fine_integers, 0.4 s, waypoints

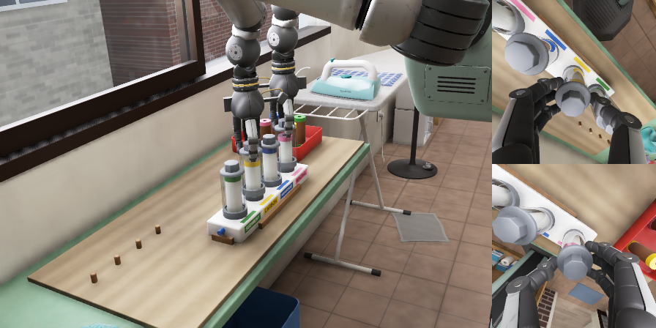R 488 -141 993, -1 2 -100, 59 -80 -2, 47, tips 0 -32 144, 23 25 146, 0 33 147, -23 22 145. L 494 41 995, -4 3 -100, -60 80 4, 48, tips 0 32 144, 23 -25 146, 0 -34 147, -23 -24 146. Base. Camera -43 979 1424, 47 -79 -39, -87 -49 -6
48823,-14098,99257,-29652,-9760,115,4710,0,-3160,14426,2303,2536,14626,0,3320,14684,-2303,2239,14547,49379,4117,99463,9920,-29538,-593,4758,0,3158,14447,2303,-2457,14607,0,-3369,14662,-2303,-2423,14594,0,0,0

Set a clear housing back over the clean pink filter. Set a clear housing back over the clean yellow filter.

48629,-13749,99057,-29680,-9770,95,3268,0,196,13030,2303,614,13981,0,454,13879,-2303,662,14050,49088,4642,99263,9914,-29548,-551,3317,0,-361,12968,2303,-752,14099,0,-614,13958,-2303,-543,14004,52,-2,0
